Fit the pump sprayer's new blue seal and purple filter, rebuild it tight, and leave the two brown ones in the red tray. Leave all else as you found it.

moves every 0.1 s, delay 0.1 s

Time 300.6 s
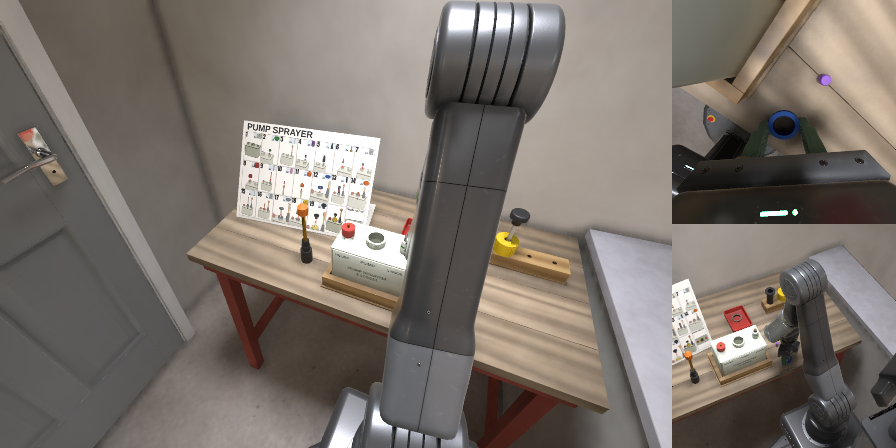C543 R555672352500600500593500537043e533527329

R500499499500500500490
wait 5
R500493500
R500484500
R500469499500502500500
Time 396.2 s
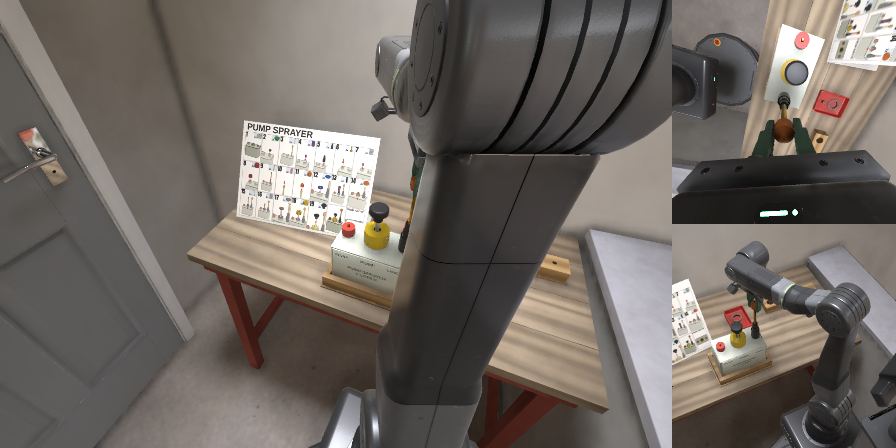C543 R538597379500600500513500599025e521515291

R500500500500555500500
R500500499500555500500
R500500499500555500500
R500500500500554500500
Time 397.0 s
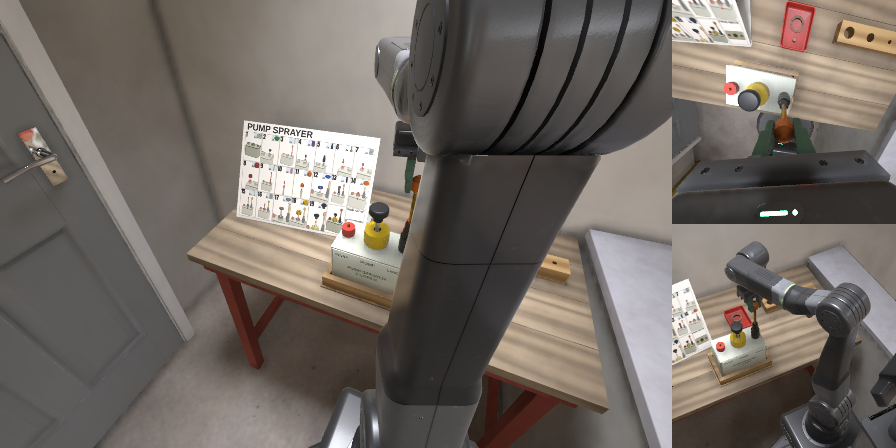C543 R538598379500600500597500476025e521515291

R500500500500555500500
R500500499500554500500
R500500499500554500500
R500500499500555500500
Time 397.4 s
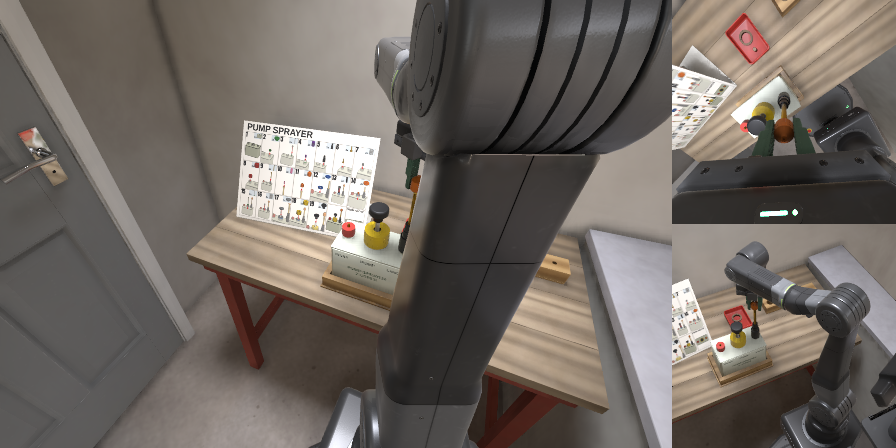C543 R538598379500600500548500412025e521515291

R500500499500555500500
R500500499500555500500
R500500500500555501500
R500500500500554501500
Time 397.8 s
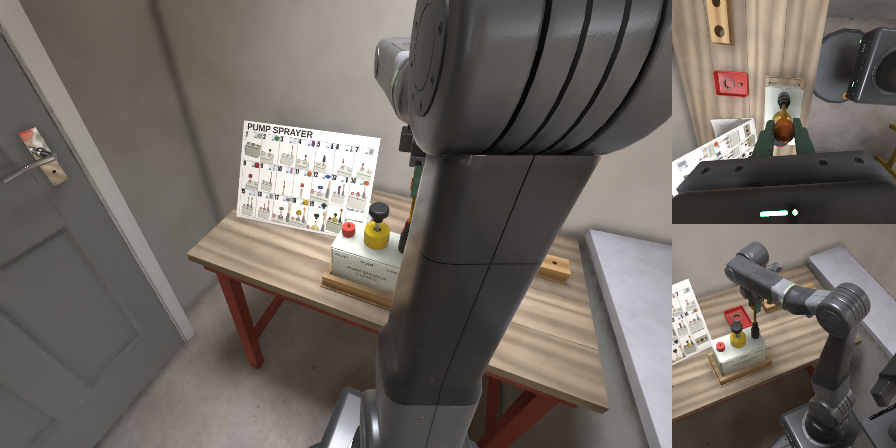C543 R538598379500600500466500406025e521515291

R500500499500554500500
R500500499500555500500
R500500499500542500500
R500499499500520500500
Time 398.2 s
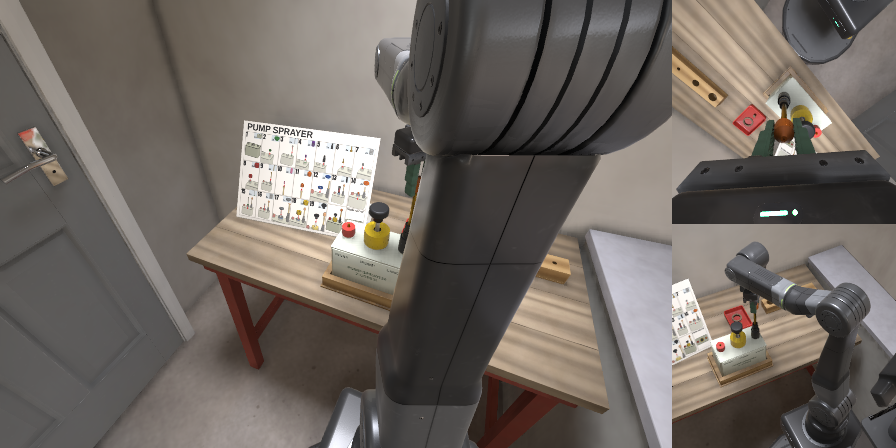C543 R538598379500600500408500462025e521515291

hold
hold
R500499500500500500518
hold
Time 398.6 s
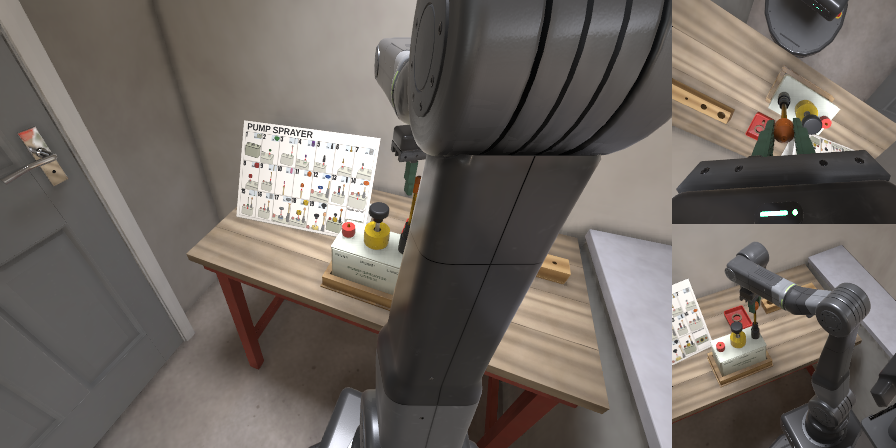C543 R538598379500600500402500479025e521515291

hold
hold
hold
R500500499
R500500499500496500500
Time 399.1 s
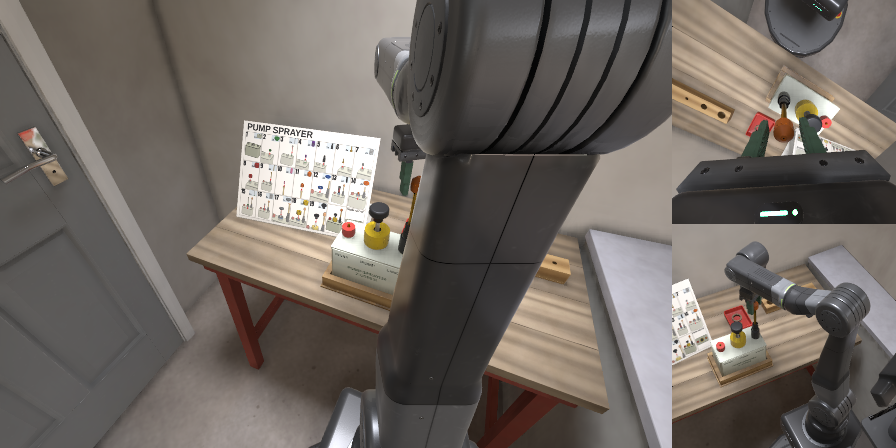C543 R538598379500600500402500479043e521515291

R500500499500477500500
R500500499500458500500
R500500499500449500500
R500499500500447500500
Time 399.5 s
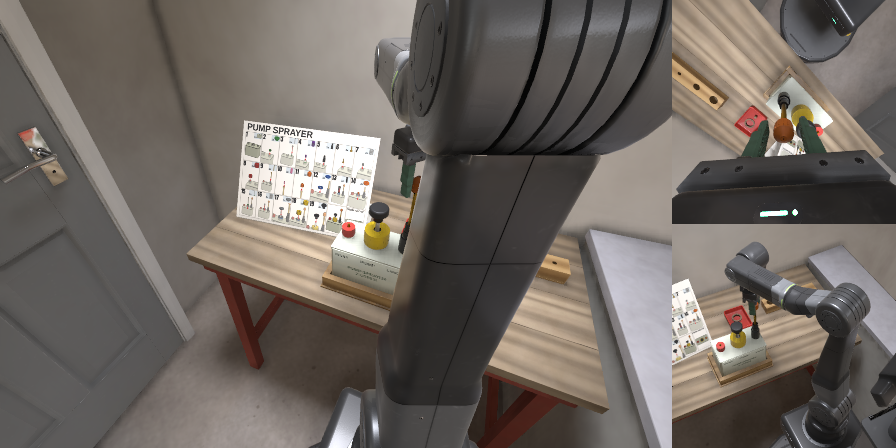C543 R538598379500600500415500448043e521515291

R500499500500447501500
R500500499500447501500
R501500499500447500500
R501500499500447500500
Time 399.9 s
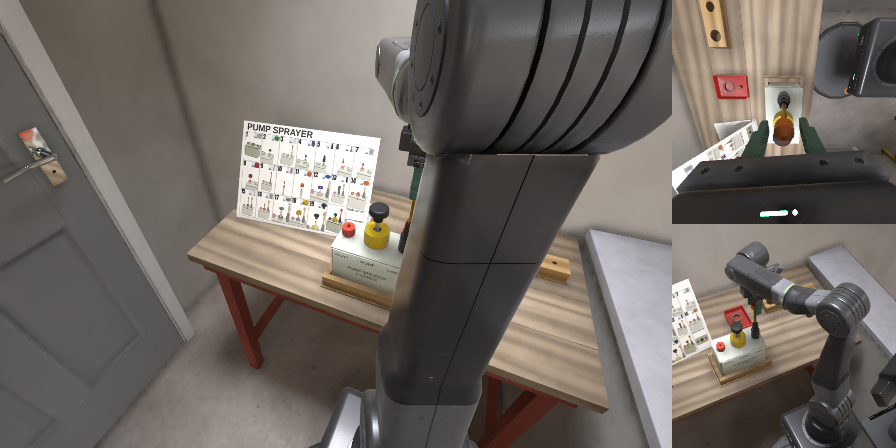C543 R537598379499600500480500402043e521515291

R500500500500447500500
R500499500500448500500
R500499499500448500500
R500500499500447500500
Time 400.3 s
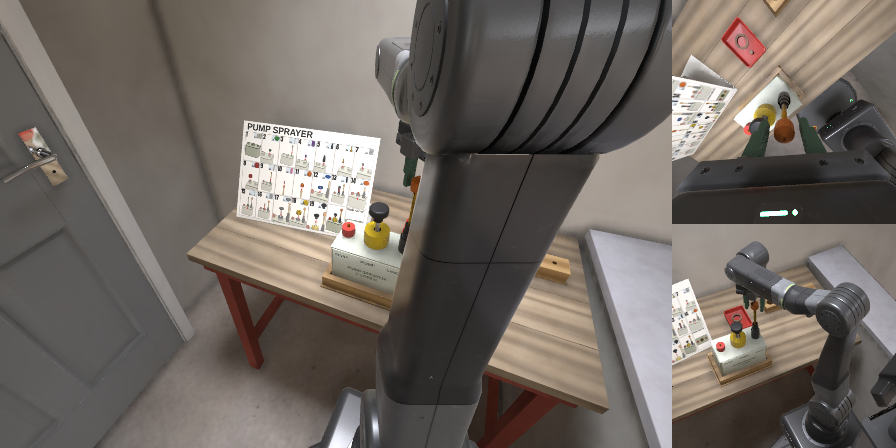C543 R538598379500600500557500418043e521515291

R500500500501447500500
R500500500500451500500
R500499499500470500500
R500499499500489500500
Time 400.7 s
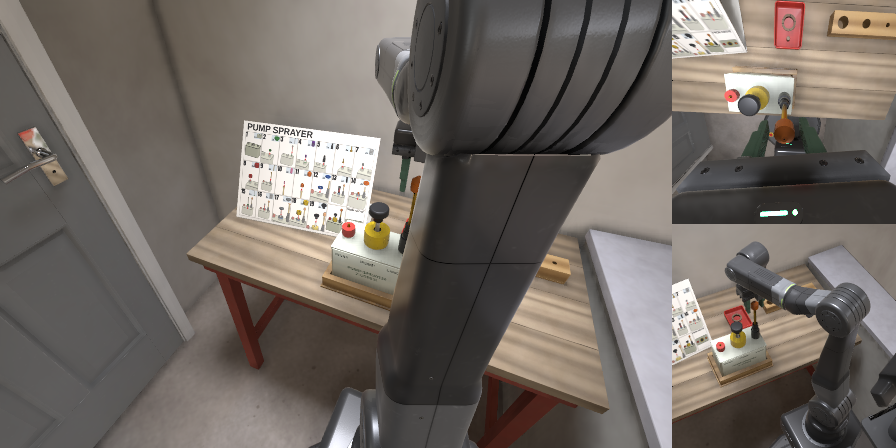C543 R538598379500600500598500482043e521515291

hold
R500500500500501500460
R500500500500501500460
R500500499500500500460
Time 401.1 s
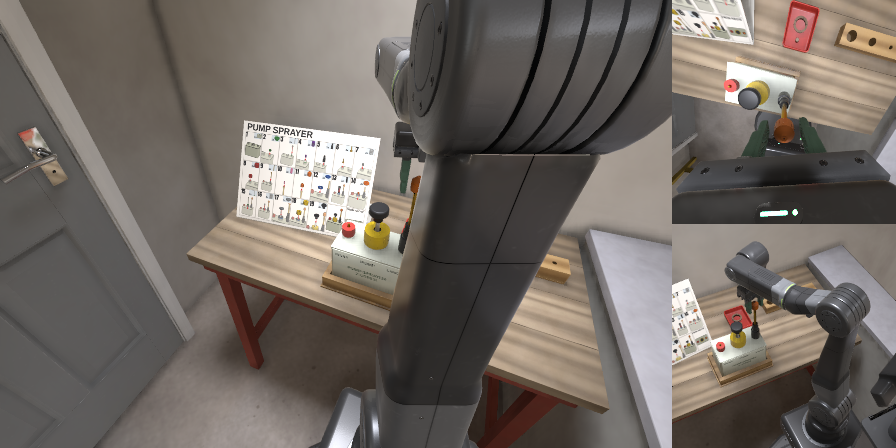C543 R538598379500600500600500491043e521515291

R500500499500500500468
hold
hold
R500500499500504500500
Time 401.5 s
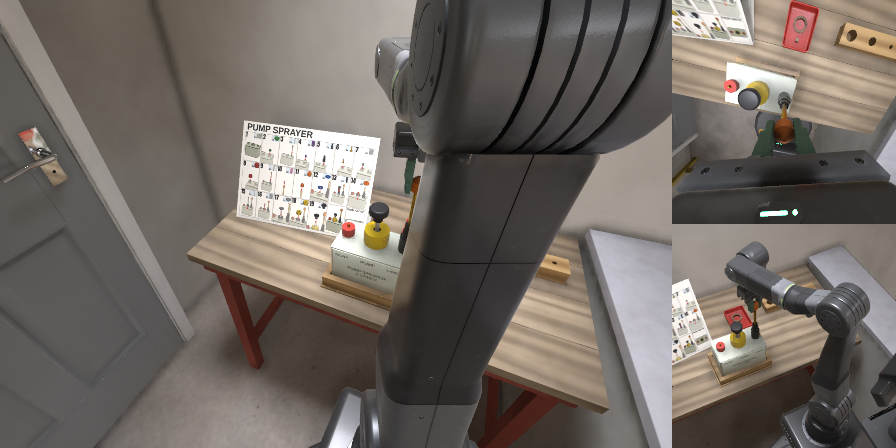C543 R538598379500600500600500491025e521515291

R500500499500523500500
R500500499500543500500
R500500499500552500500
R500500499500554500500
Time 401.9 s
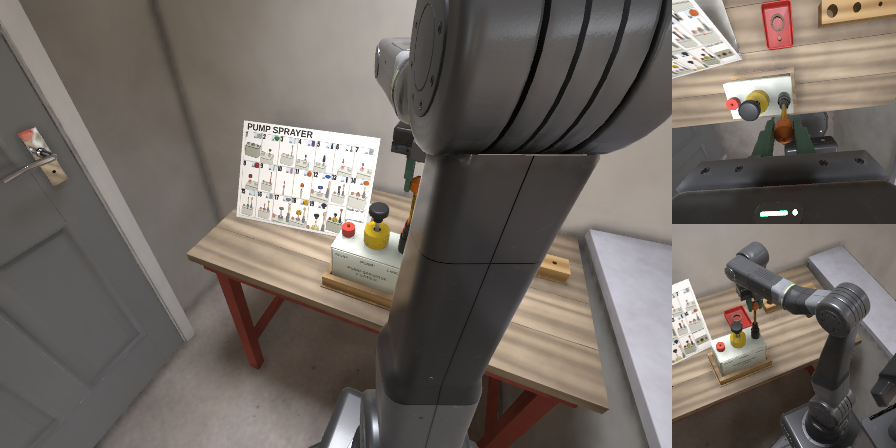C543 R538598379500600500586500449025e521515291

R500500499500554500500
R500500499500554500500
R500500499500554500500
R500500500500554500500
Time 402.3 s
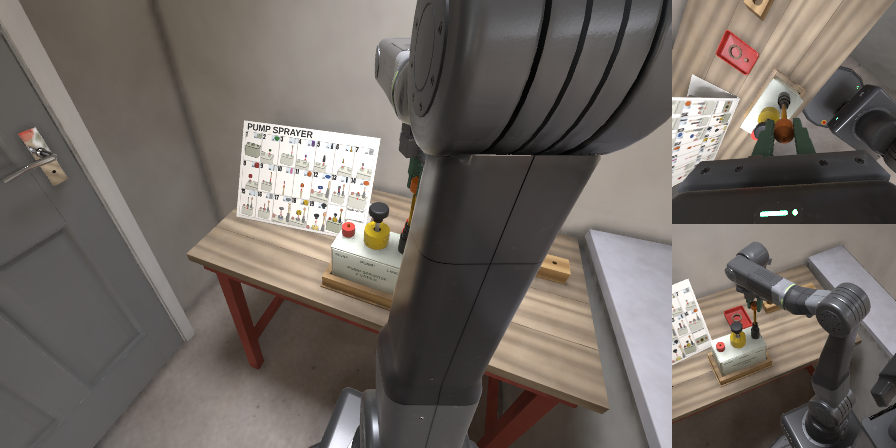C543 R538598379500600500521500402025e521515291

R500500500500554500500
R500500499500554500500
R500500499500555500500
R500500500500551500500
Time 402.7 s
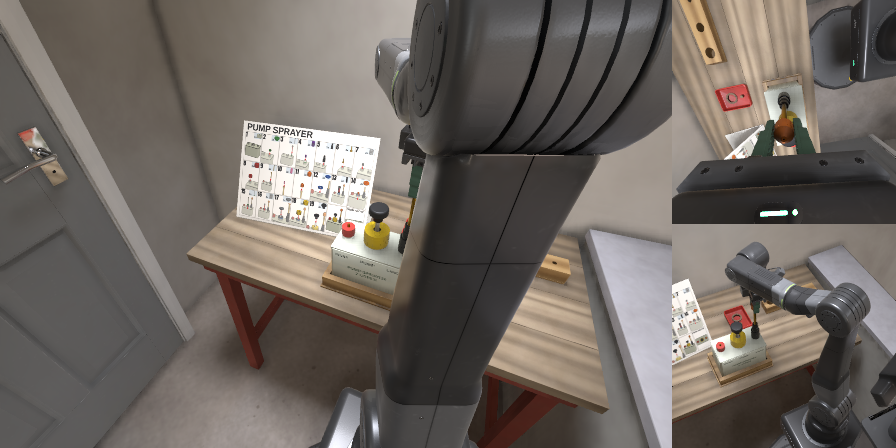C543 R538598379500600500443500418025e521515291

R500500500500533500500
hold
hold
R500500499500502500500
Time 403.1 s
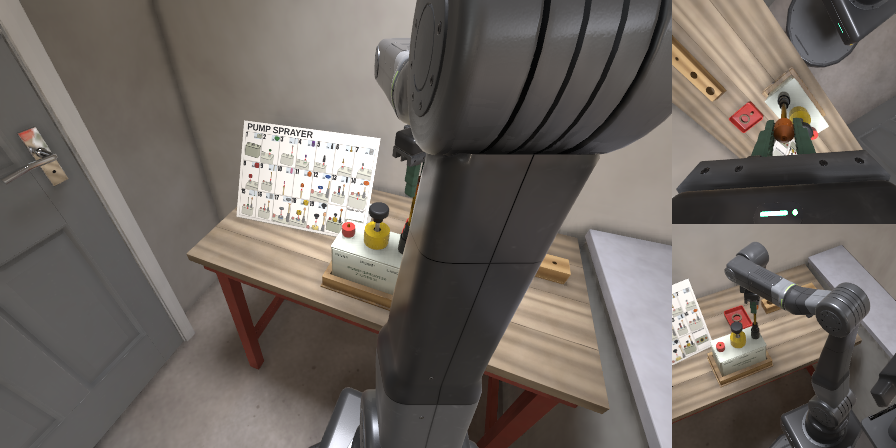C543 R538598379500600500417500445025e521515291

hold
R500500499500502500535
hold
hold
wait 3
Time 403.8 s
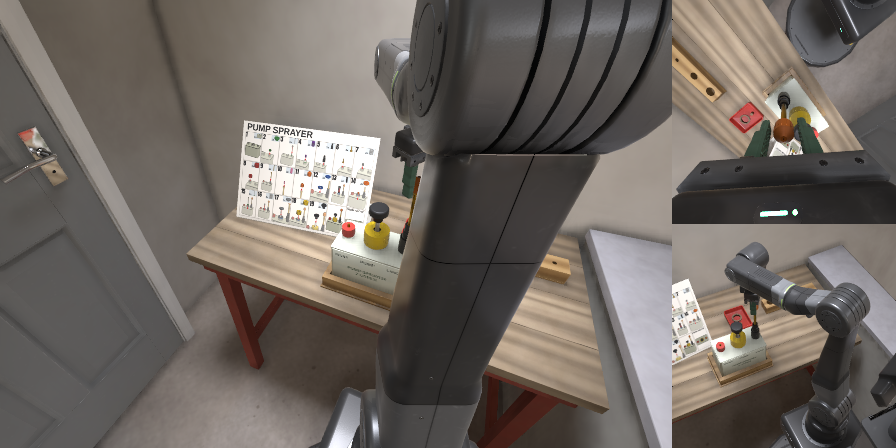C543 R537598379500600500416500446049e521515291

R501498500
R501489500
R500477499
R500463499
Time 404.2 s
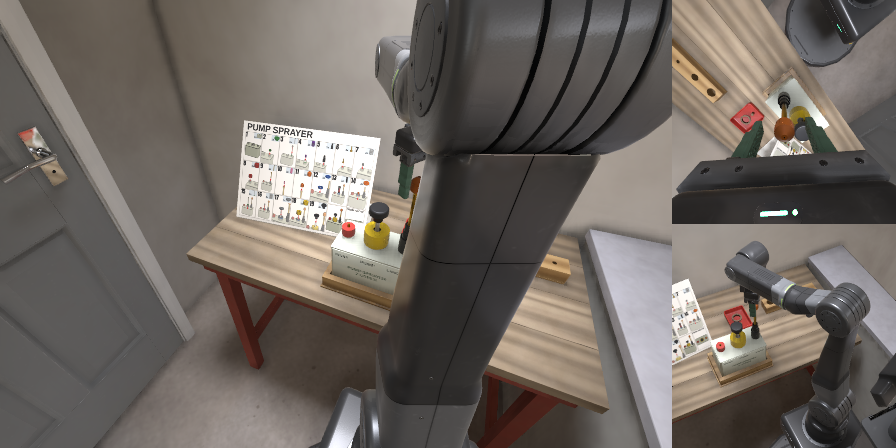C543 R538596379500600500415500447060e521515291

R500455500
R500462500
R500475499
R500487499
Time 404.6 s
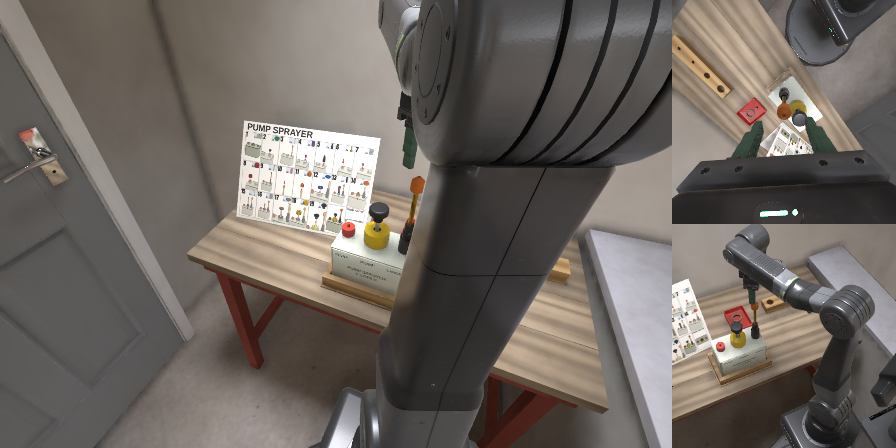C543 R538580379500600500415500447060e521515288

R500494500
R500497500
hold
hold
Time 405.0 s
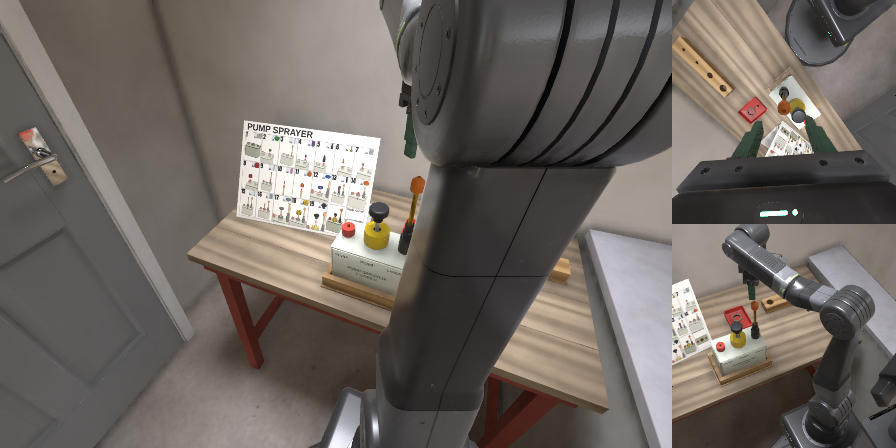C543 R538576379500600500415500447060e521515288

hold
hold
hold
hold
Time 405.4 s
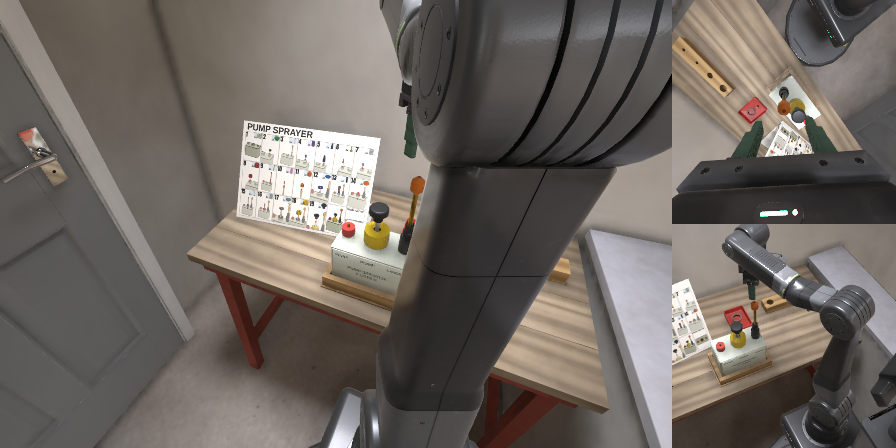C543 R538576379500600500415500447060e521515288

hold
hold
hold
hold
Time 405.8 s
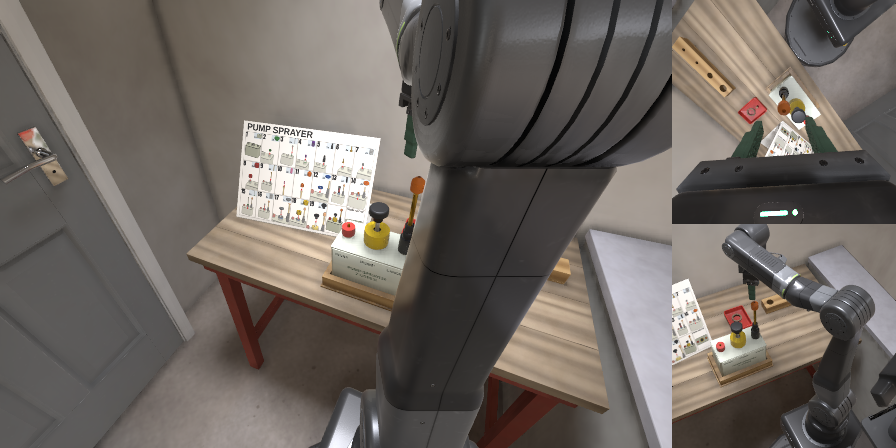C543 R538576379500600500415500447060e521515288

done
